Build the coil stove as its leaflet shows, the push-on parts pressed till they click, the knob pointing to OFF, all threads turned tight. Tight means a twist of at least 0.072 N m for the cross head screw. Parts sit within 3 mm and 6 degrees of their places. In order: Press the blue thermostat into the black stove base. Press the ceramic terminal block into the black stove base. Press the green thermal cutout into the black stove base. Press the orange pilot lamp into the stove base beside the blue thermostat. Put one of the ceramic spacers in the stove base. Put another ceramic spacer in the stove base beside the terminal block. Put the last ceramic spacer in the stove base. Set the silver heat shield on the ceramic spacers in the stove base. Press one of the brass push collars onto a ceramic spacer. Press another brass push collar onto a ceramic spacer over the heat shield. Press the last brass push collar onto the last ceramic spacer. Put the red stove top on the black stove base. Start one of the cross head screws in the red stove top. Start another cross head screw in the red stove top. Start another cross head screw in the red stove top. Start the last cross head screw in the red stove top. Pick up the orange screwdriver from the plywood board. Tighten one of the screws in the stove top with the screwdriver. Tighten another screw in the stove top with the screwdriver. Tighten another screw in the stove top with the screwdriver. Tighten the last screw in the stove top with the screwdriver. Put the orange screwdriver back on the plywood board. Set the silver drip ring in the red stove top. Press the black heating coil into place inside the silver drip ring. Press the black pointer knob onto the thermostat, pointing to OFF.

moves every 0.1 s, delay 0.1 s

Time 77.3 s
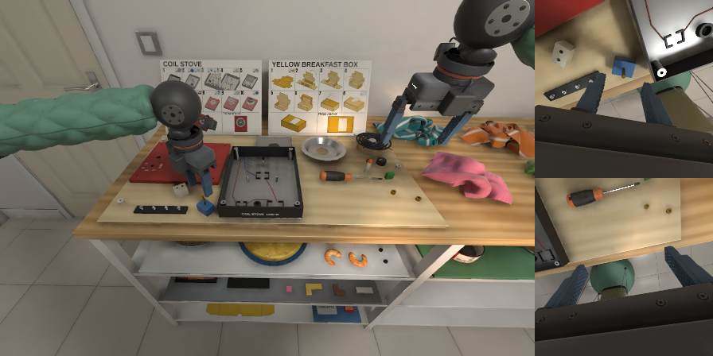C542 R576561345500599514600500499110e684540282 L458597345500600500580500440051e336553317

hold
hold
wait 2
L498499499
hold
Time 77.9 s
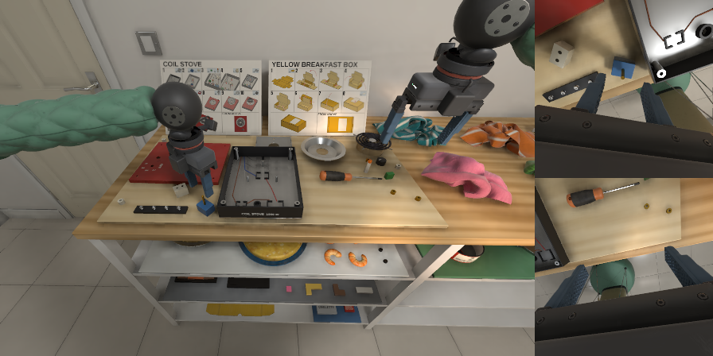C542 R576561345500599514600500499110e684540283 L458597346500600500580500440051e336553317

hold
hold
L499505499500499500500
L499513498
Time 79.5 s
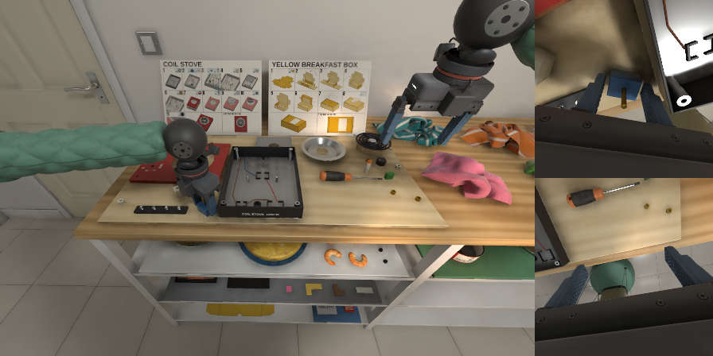C542 R576561345500599514600500499110e684540283 L457615345501600500581500441042e335561316

L499499499500500500460
L500499499500500500490
L500499499500500500490
L499499499500500500490
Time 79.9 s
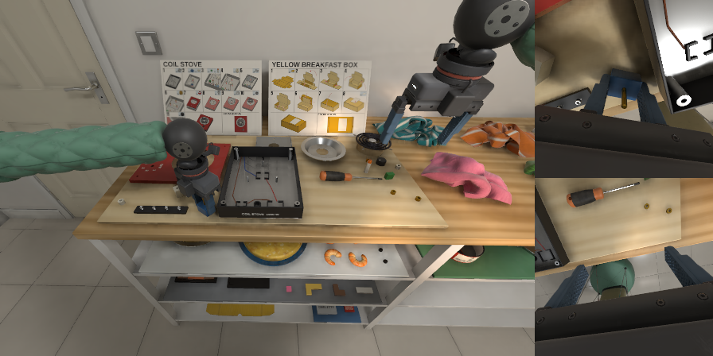C542 R576561345500599514600500499110e684540283 L458615345500600500581500441038e335561316

hold
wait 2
L500499499
hold
hold
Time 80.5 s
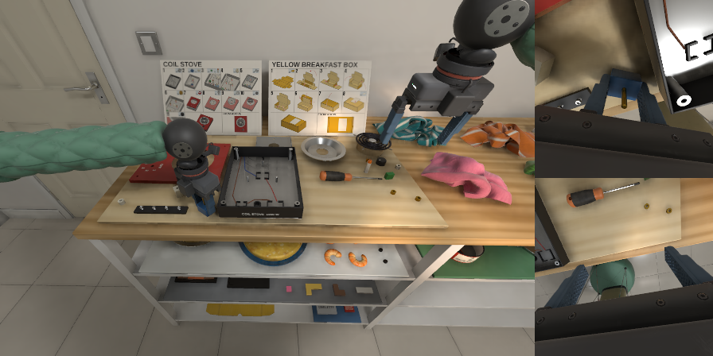C542 R576561345500599514600500499110e684540283 L458615345500600500581500441038e335561316

hold
L499491499
L499480499
L500467499
L503458499
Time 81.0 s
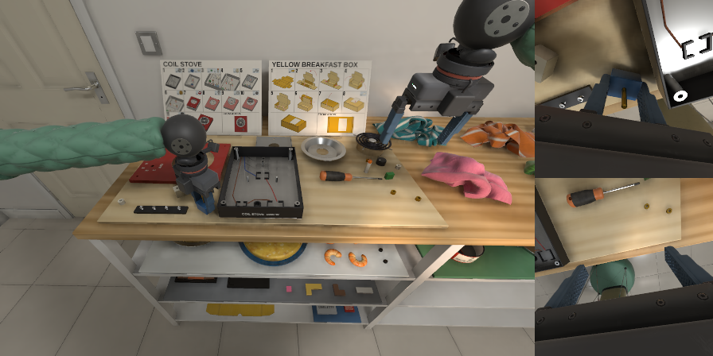C542 R576561345500599514600500499110e684540282 L457610345500600500581500441038e335558316

L515457500500495500500e514479517
L529465500500489500500e527479529
L547478500500482500500
L559492500500478500500
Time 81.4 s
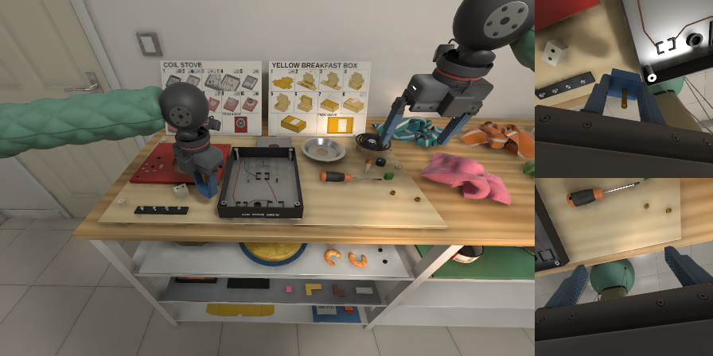C542 R576560345500599514600500499110e684541283 L466594346500600500587500450038e345549327

L565497500500477500500
L565499499500476500500
L558499499500477500500e557495538
L549500499501480499500e550496529
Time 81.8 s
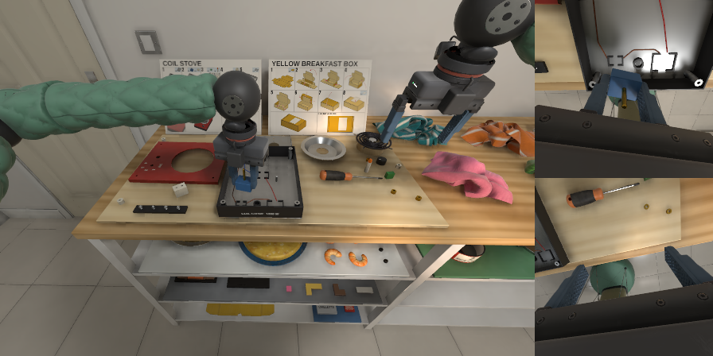C542 R576560345500599514600500499110e684540282 L492593346499600500598501482038e370546346

L534504498501486499500e534500519
L518508499
L505505500500498499500
L500501499
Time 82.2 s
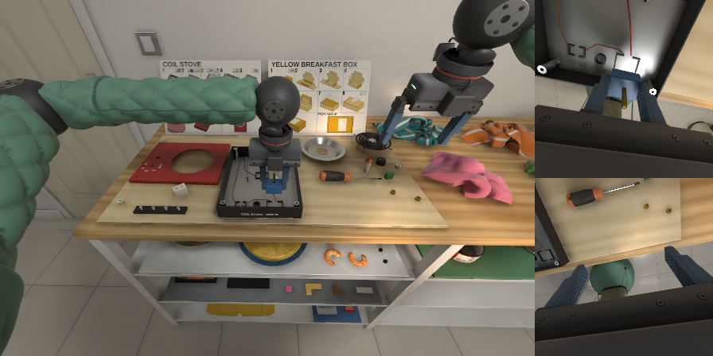C542 R576561345500599514600500499110e683540283 L505596346500600500600500499038e379546351

L499499499
hold
hold
hold
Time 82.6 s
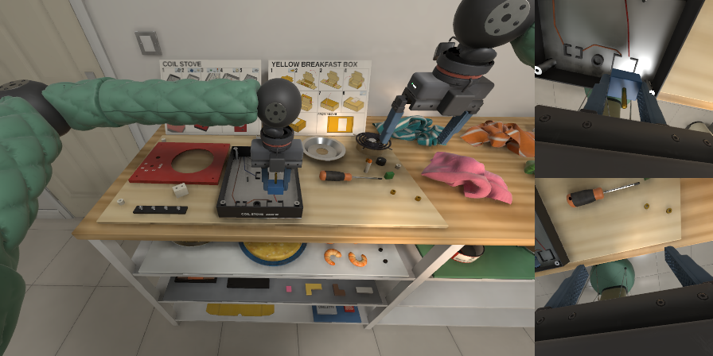C542 R576560345500599514600500499110e684540283 L505596346500600500600500499038e380547351

hold
hold
hold
hold
L499505498
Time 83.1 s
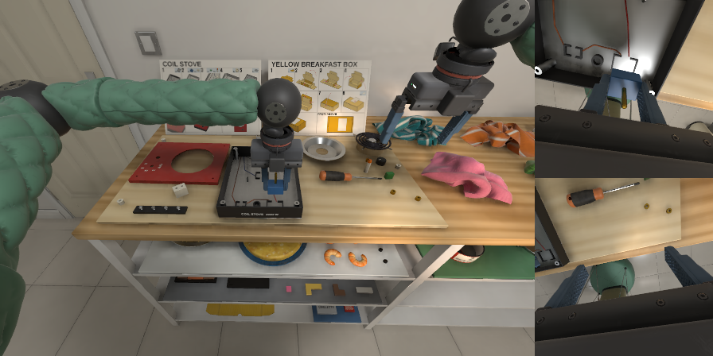C542 R576560345500599514600500499110e684540283 L505596346500600500600500499038e380547351

L499513498
L499521499
L499524499500501500500
L499522499
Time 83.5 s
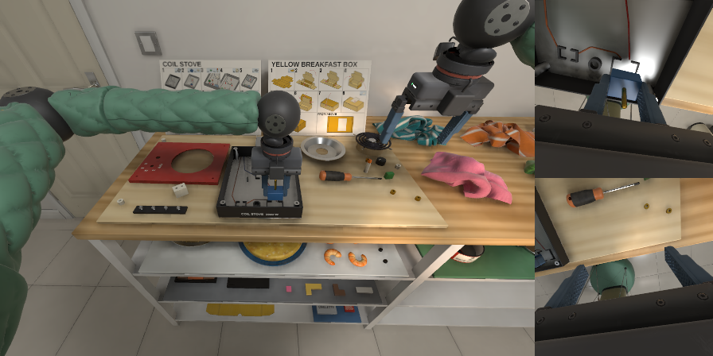C542 R576560345500599514600500499110e683540283 L505604346500600500600500499038e380552352

L499518499
L499513499
L499509499
hold
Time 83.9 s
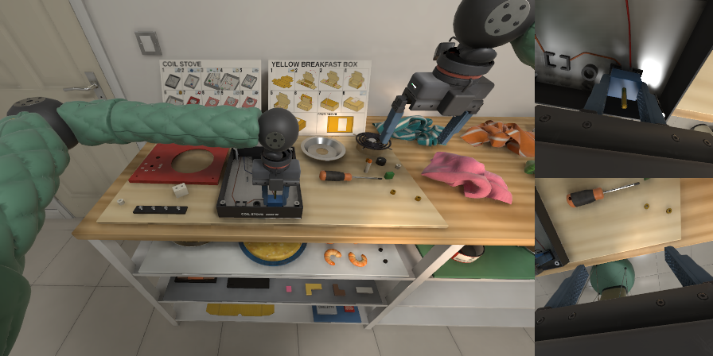C542 R576560345500599514600500499110e684540283 L505611346500600500600500498038e380556352

L499500499
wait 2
L499501499
L499504499
L499507499
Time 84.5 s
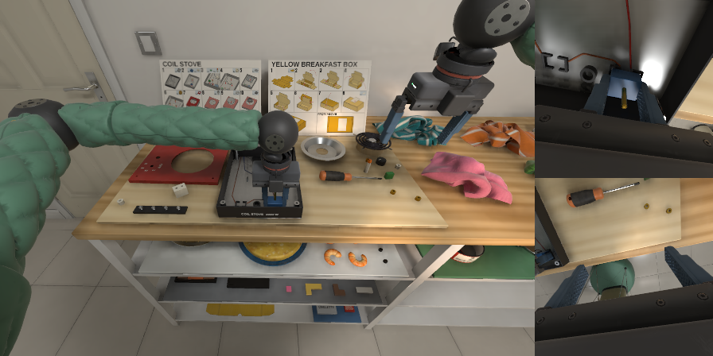C542 R576560345500599514600500499110e683540283 L505611346500600500600500498038e380556352

L499510499
L499513499
L499515499
L499515498
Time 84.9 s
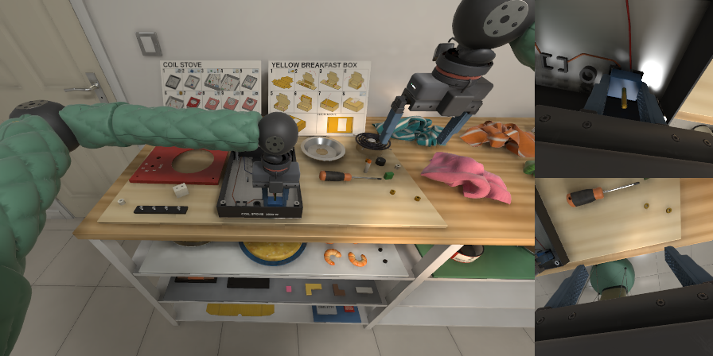C542 R576561345500599514600500499110e684540283 L505612347500600500600500498038e380557352

hold
hold
L499511498
L499506498
L499502498e502498501
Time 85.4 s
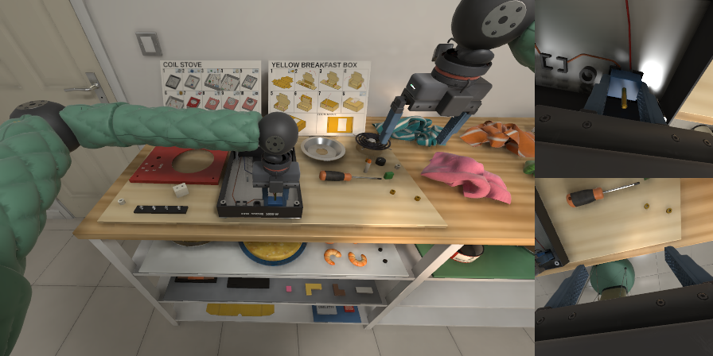C542 R576561345500599514600500499110e683540283 L505612347500600500600500498038e380557352

L499498498e501496501
L499497498e501499501
Le501501501
hold
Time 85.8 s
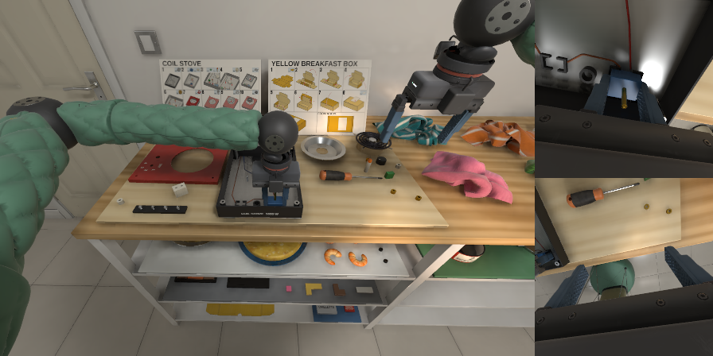C542 R576560345500599514600500499110e683540283 L505611346500600500600500498038e380555351

hold
hold
L499497498500500500510
L499497498500500500508
hold
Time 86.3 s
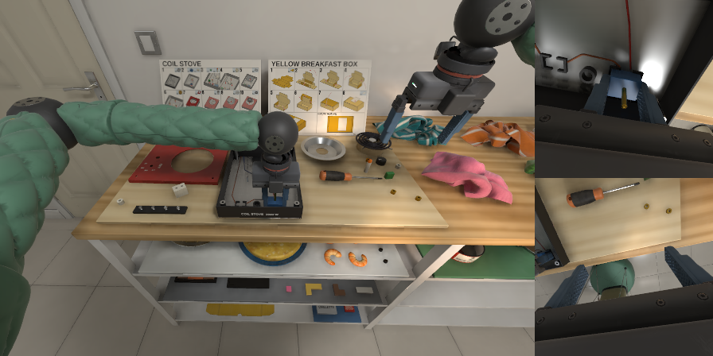C542 R576560345500599514600500499110e683540282 L505611346500600500600500498048e380555351

hold
hold
hold
hold
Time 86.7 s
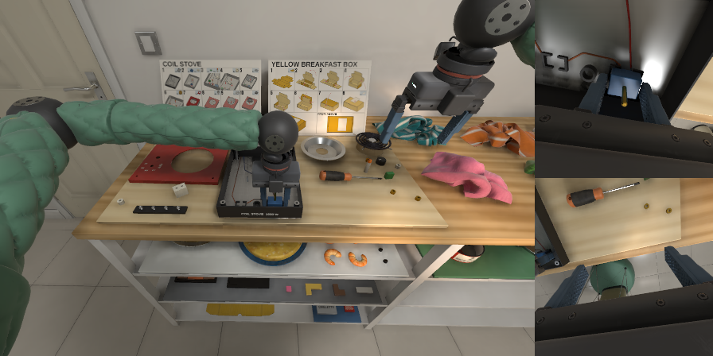C542 R576560345500599514600500499110e683540283 L505611346500600500600500498046e380555352

hold
L499491499
L499482499
L497470500
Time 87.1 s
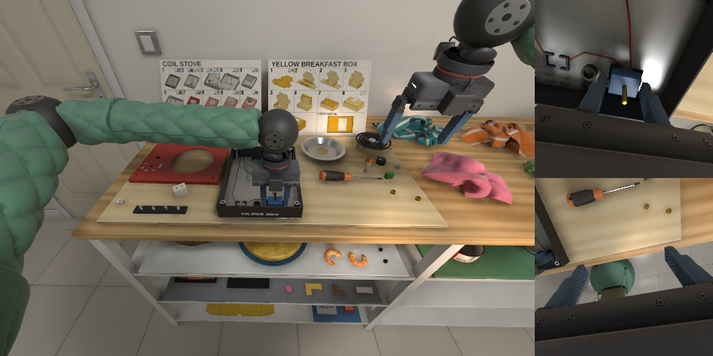C542 R576560345500599514600500499110e684540283 L505608346500600500600500498046e380553351

L492462501500499500503
L476467504500494500500
L459478508500489500505
L446489511500487500500
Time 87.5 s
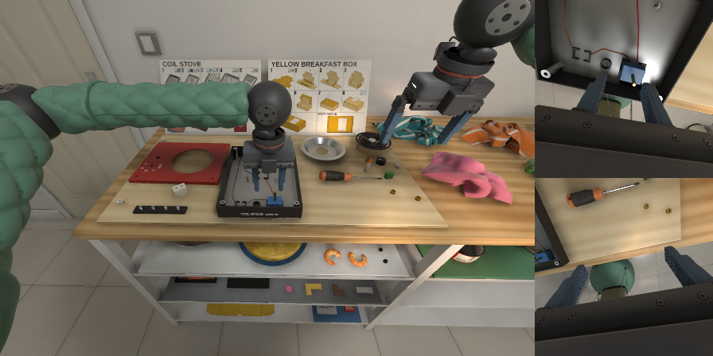C542 R576560345500599514600500499110e683540283 L496595348500600500600500506051e370547346

L440495513500486500500e448502465
L439499513500485500500e450503462
L439499513500485500504e451503459
L441499512500486501500
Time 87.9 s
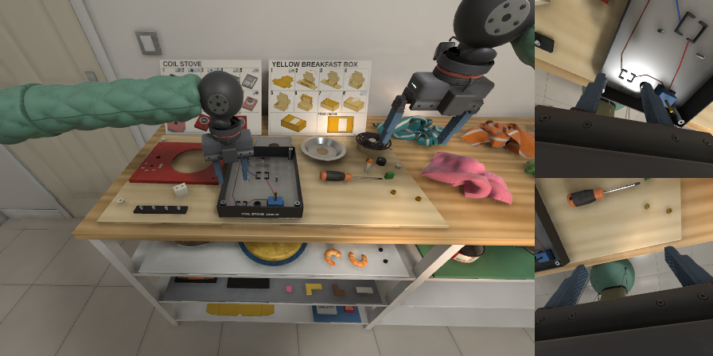C542 R576560345500599514600500499110e684540282 L472595354500600500596500527055e348548330

L439499513500485501500
L440499513500486500500
L441500513500486500500
L447502511500487500500e473502463
